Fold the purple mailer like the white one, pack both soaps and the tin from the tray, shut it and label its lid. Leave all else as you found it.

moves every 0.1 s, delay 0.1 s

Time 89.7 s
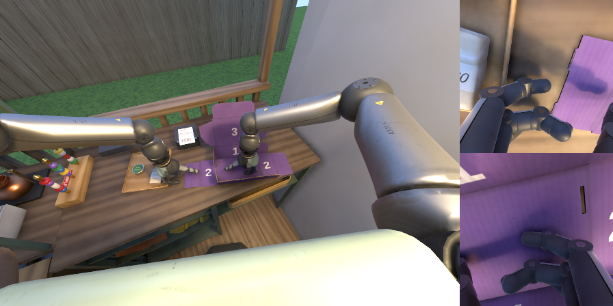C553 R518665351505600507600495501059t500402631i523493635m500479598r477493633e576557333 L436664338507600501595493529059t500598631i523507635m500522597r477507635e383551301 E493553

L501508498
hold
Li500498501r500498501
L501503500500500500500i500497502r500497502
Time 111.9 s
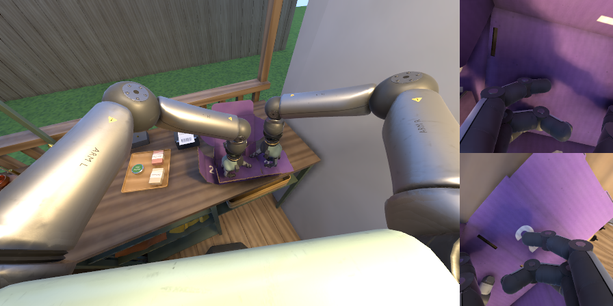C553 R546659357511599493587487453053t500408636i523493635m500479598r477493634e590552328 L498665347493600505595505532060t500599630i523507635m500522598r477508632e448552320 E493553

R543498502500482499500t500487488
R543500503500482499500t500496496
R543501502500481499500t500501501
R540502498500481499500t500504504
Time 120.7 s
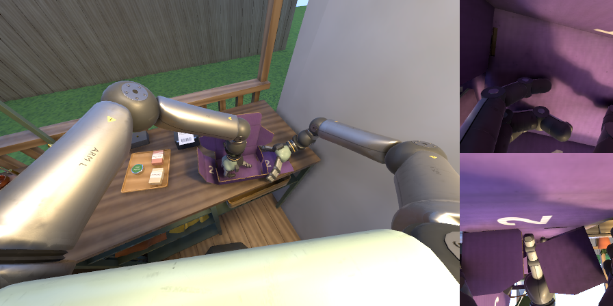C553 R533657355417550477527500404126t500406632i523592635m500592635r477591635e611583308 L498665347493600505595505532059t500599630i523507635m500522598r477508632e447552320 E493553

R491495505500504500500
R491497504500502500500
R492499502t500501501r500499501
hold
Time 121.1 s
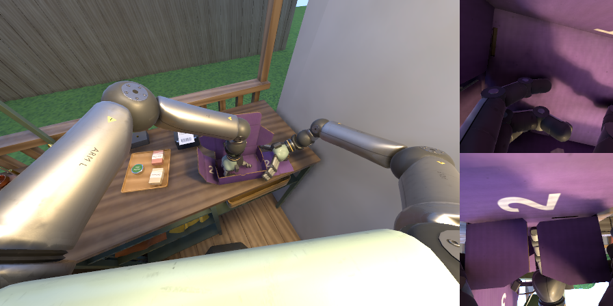C553 R530655357415550482521500402126t500408634i523592635m500592635r477592634e614584304 L498665347493600505595505532059t500599630i523507635m500522598r477508632e447552320 E493553

hold
R498501499t500500501i500501500m500501499r500499501
Rt500499500i500502499m500502499r500501500
Rt500499500
Rm500501499
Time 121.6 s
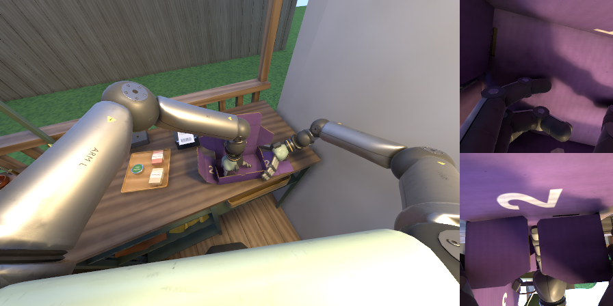C553 R529655357415550482520500402126t500405633i523593635m500592635r477593634e614584304 L498665347493600505595505532059t500599630i523507635m500522598r477508632e447552320 E493553

Rt500501499
Rt500501500
hold
Rr500499500
Rt500499498i500502499m500502499r500501499
hold
Rt500499498
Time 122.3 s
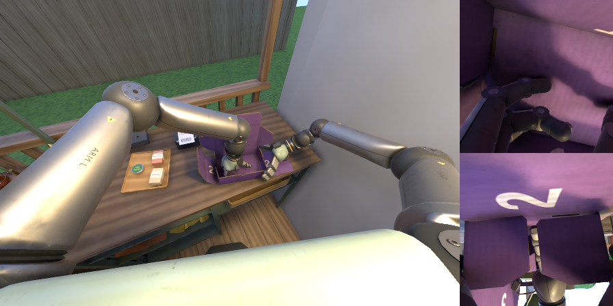C553 R529655357415550482521500402126t500405632i523594634m500594634r477594634e614584304 L498665347493600505595505532059t500599630i523507635m500522598r477508632e447552320 E493553

Rt500498499
Rt500497498
Rt500501501i500498501m500498501r500497502
hold
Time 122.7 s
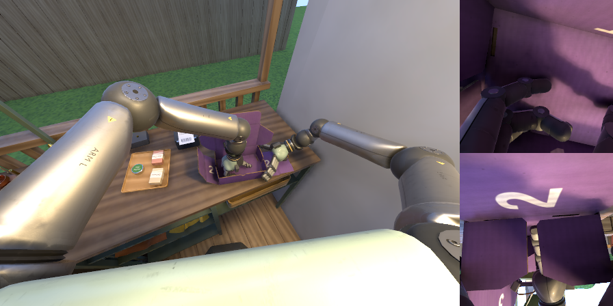C553 R529655357415550482521500402126t500403629i523595633m500595633r477595633e614584304 L498665347493600505595505532059t500599630i523507635m500522598r477508632e447552320 E493553

Rt500503502
Rt500503502i500499501m500498501
R499501502i500499501
R499501503r500498501 L495512497
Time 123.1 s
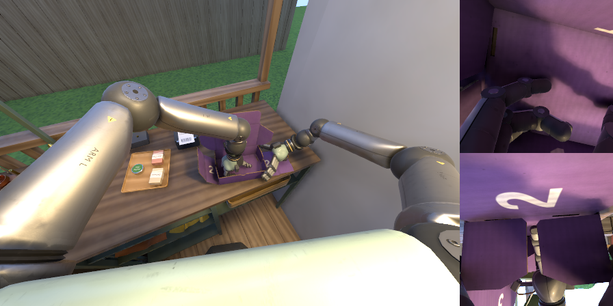C553 R529655357415550482521500402126t500405630i523593634m500593634r477593634e614584304 L498665347493600505595505532059t500599630i523507635m500522598r477508632e447552320 E493553

L496508497
Rt500501501i500499500 L497502497
R499501500r500498501 L498491497t500502499i500500499r500499503
Rt500500501r500499501 L497477497t500505496i500501496r500500502
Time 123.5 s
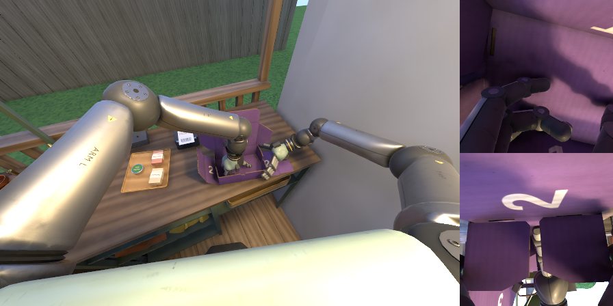C553 R529655357415550482521500402126t500406631i523592635m500592635r477592635e613584304 L498663347492600505594506532056t500595633i523506637m500522598r477505635e448552320 E493553

Rr500499501 L498462498t500510492i500501497r500502500
L499453499t500503497r500501499
Rm500499501r500498501 L499450498t500499501
Ri500499500 L497451498t500498502
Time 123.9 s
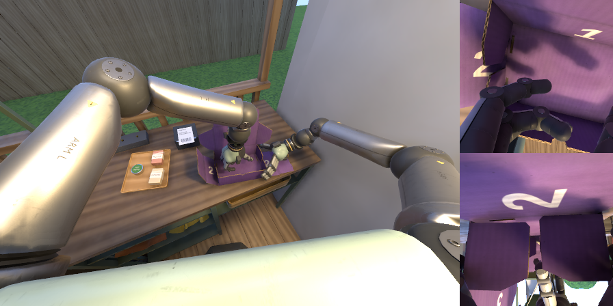C553 R529655357415550482521500402126t500405632i523592635m500592635r477592635e614584304 L498646346488599504594510532061t500600629i523507634m500522598r477507635e447542319 E493553

L493455498e492464492
L486460497t500499501e489460489
L472470494t500499501e477464489
Ri500501500 L460482491500501500500e463476491
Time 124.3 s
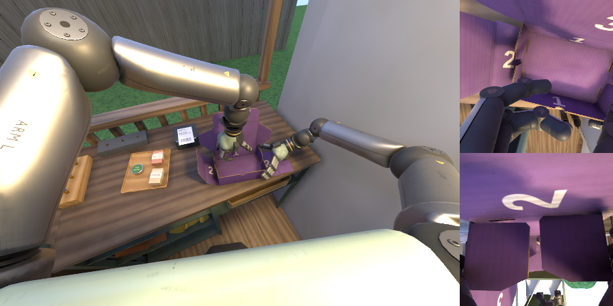C553 R529655357415550482521500402126t500405632i523591635m500591635r477591635e613584304 L493627346488599504594510532059t500598631i523507634m500522598r477507635e442526315 E493553

L452491490501502500500
L450498489501503500500
L451501488502504500500
L452502487502505499500
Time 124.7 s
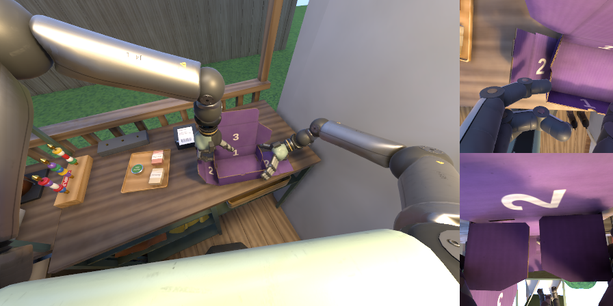C553 R529655357415550482521500402126t500405632i523592635m500591635r477591635e614584304 L473623342488599506595510529058t500598631i523507634m500522598r477507635e424519312 E493553

L450502487502505500500
L450503487502504500500
L451504487502504500500
L453508488503504499500
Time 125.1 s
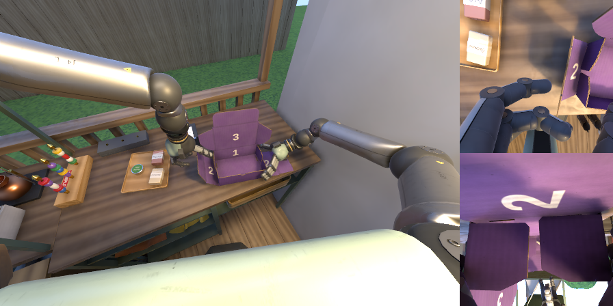C553 R529655357415550482521500402126t500405632i523592635m500591635r477591635e614584304 L452624336490599510597508522058t500597632i523507634m500522598r477507635e403518304 E493553

L459519491503503496500
L468527493502502494500
L482519496501501496500
hold
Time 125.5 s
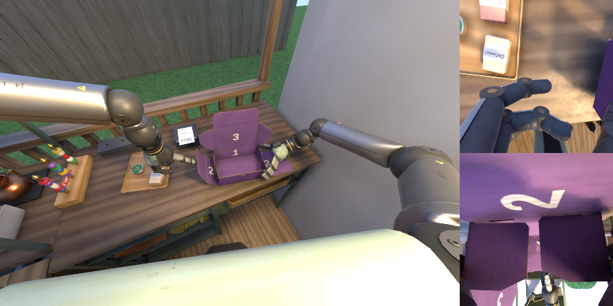C553 R529655357415550482521500402126t500405632i523592635m500591635r477591635e614584304 L437632333497599513598501519058t500597632i523507634m500522598r477507635e384525294 E493553

Lt500501499
L502500499500500500500
L500501499
Lt500501499
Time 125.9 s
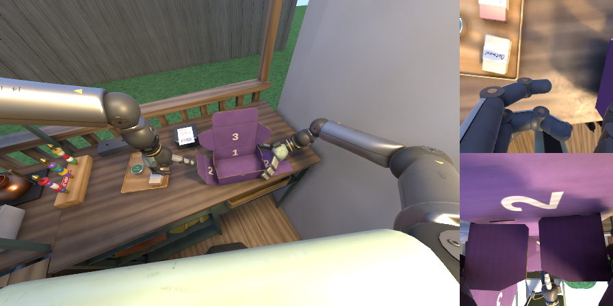C553 R529655357415550482521500402126t500405632i523592635m500591635r477591635e614584304 L436632333497599514598500518059t500598631i523507634m500522598r477507635e381526293 E493553

hold
hold
R500501498 L502499499500500501500
L509490497499498504500
